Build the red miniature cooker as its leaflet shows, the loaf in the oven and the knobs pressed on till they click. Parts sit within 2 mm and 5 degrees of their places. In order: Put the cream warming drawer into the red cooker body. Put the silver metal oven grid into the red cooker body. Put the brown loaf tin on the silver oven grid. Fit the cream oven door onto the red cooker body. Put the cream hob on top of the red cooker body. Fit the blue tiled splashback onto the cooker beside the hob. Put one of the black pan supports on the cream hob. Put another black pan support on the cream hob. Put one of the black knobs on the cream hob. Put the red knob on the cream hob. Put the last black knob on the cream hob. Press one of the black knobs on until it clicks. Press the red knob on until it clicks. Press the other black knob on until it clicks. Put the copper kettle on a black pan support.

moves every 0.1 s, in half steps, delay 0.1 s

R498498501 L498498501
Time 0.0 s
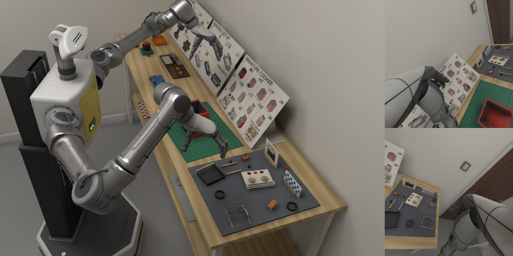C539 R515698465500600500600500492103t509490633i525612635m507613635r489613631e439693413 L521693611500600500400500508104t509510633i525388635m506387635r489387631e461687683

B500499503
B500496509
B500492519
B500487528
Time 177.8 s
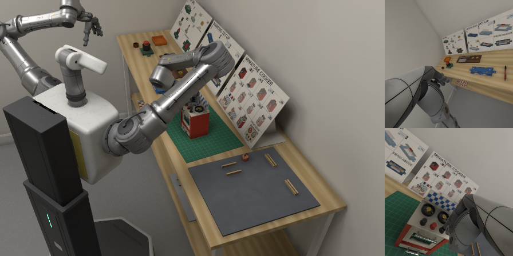C539 R506746586516599504596483522000t522548587i519551634m506547580r489544571e526653529 L390693649500600500469500405104t509510633i525388635m506387635r489387631e299677617

R500520496
R500522496
R501524497
R503526496
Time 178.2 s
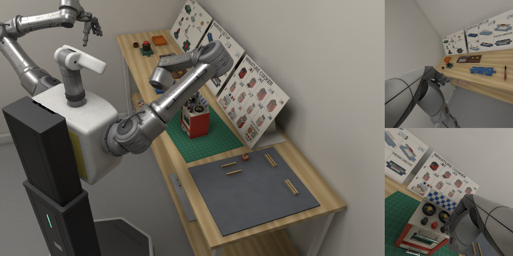C539 R506746587517598505596482522000t522548587i518553635m506547580r489544571e525653530 L389693649500600500469500405104t509510633i525388635m506387635r489387631e299677617

hold
R502512495
R500500496
R501490497
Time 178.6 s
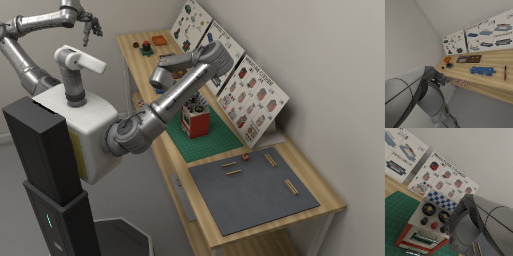C539 R507746587517598505596483522000t522548587i518552635m506547580r489544571e525653530 L390693649500600500469500405104t509510633i525388635m506387635r489387631e299677618

R500482496i500499500
R499484494
hold
hold
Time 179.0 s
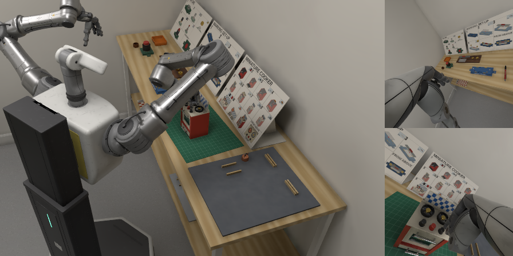C539 R506744586516599504596483522000t522548587i519551634m506547580r489544571e525652528 L390693649500600500469500405104t509510633i525388635m506387635r489387631e299677617

hold
hold
hold
R498500496
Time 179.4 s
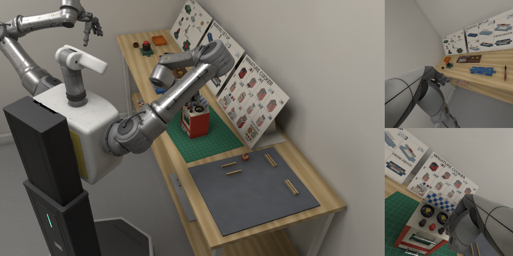C539 R507744586516599504596483522000t522548587i519550634m506547580r489544571e525652528 L390693650500600500469500405104t509510633i525388635m506387635r489387631e299677617

R497502499
R497510499
R499518498
R501520497
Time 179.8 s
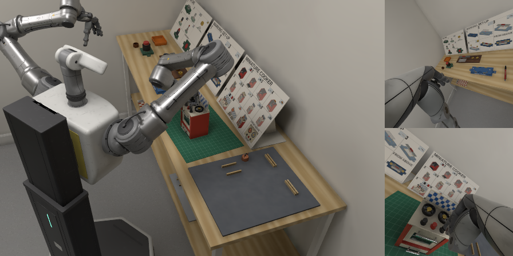C539 R506746587516599504596483522000t522548587i519550634m506547580r489544571e525652529 L390693649500600500469500405104t509510633i525388635m506387635r489387631e299677617

R500520496i500501500
R500522496
R501526497i500502501
R503526496i500501500
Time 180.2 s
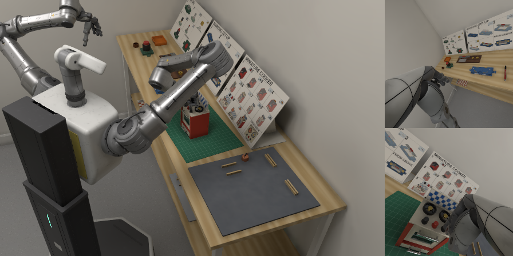C539 R506747587517598505596482522000t522547587i519550634m506547580r489544571e525654530 L389693649500600500469500405104t509510633i525388635m506387635r489387631e299677617

hold
R503514496i499503501
R503500496i500501501
R501490497i500502501
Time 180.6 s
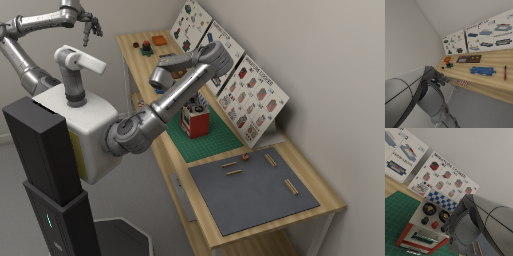C539 R506746587517598505596482522000t522547587i519550634m506547580r489544571e525654530 L390693649500600500469500405104t509510633i525388635m506387635r489387631e299677618

R500484496i499503501
R498484496
Ri499500500
Ri500499500
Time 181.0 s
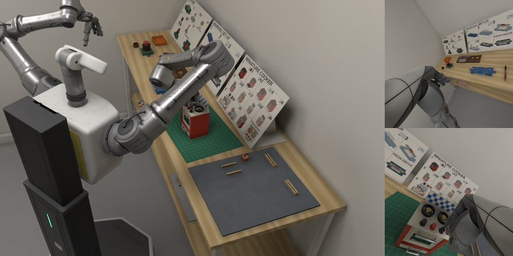C539 R506744587516599504596483522000t522548587i518553635m506547580r489544571e525652529 L390693649500600500469500405104t509510633i525388635m506387635r489387631e299677617

R501500497
hold
hold
R499498494
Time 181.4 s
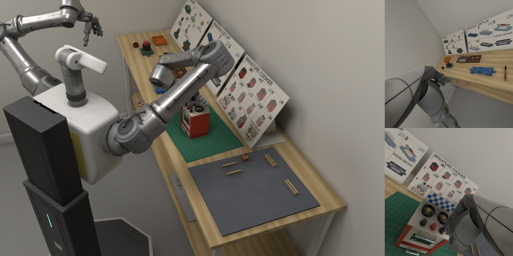C539 R506744587516599504596483522000t522548587i518552635m506547580r489544571e525652529 L390693650500600500469500405104t509510633i525388635m506387635r489387631e299677617

R499500494500502500500
R500510496
R501520497
R501522497
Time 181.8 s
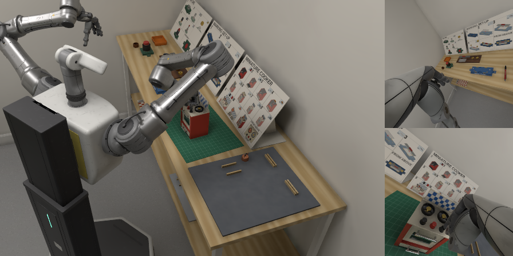C539 R506745586516599504596483522000t522548587i518552635m506547580r489544571e525653529 L390693649500600500469500405104t509510633i525388635m506387635r489387631e299677617

R500520496i500499500
R500524496
R503528496
R503528496
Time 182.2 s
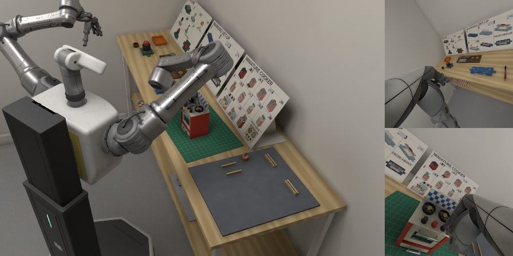C539 R506746586517598505596482521000t522548587i518552635m506547580r489544571e525654530 L389693649500600500469500405104t509510633i525388635m506387635r489387631e299677617

Ri500501500
R503516496e498502505
R503500496
R501490497
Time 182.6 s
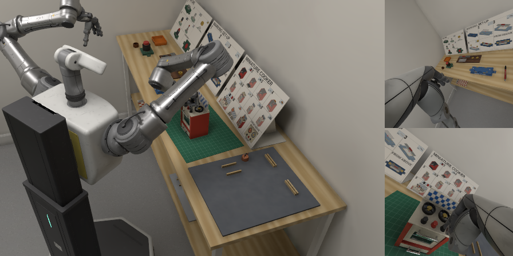C539 R506746586517598504596482521000t522548587i519551634m506547580r489544571e525653530 L390693649500600500469500405104t509510633i525388635m506387635r489387631e299677618

R500482496
R497484495i500502501
hold
hold
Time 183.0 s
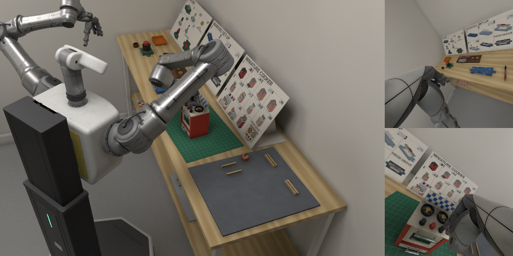C539 R506744586516599504596483522000t522548587i519550634m506547580r489544571e525651529 L390693649500600500469500405104t509510633i525388635m506387635r489387631e299677617

hold
hold
hold
R503510496
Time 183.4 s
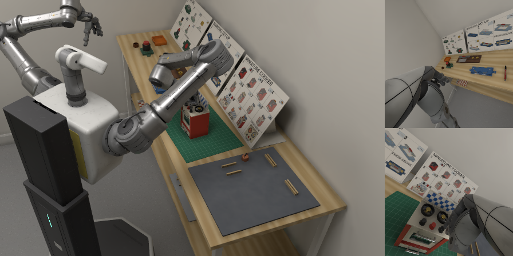C539 R506744586516599504596483522000t522548587i519552635m506547580r489544571e525651529 L390693650500600500469500405104t509510633i525388635m506387635r489387631e299677617

R504520498
R504522498
R501520497
hold
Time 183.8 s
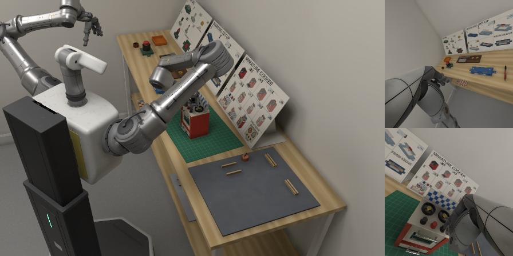C539 R506746586517598504596483521000t522548587i519551634m506547580r489544571e525653530 L389693649500600500469500405104t509510633i525388635m506387635r489387631e299676617

Ri499500500
hold
hold
R503506496
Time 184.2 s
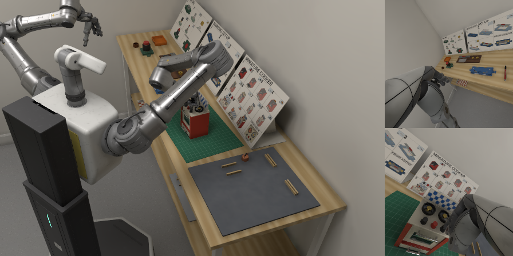C539 R506746586517598505596482521000t522548587i519551634m506547580r489544571e525653530 L389693649500600500469500405104t509510633i525388635m506387635r489387631e299677617

R501494497
R497492495
R495496494
R495504494
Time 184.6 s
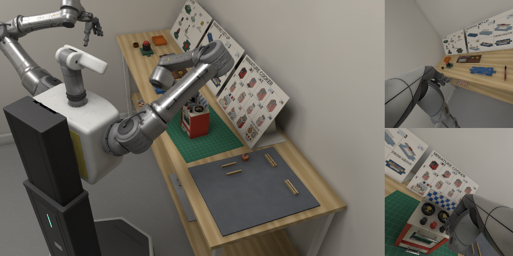C539 R506746586516599504596483522000t522548587i519552634m506547580r489544571e525653529 L390693650500600500469500405104t509510633i525388635m506387635r489387631e299677617

R497512495
R500516496
R501522497i500499500
hold
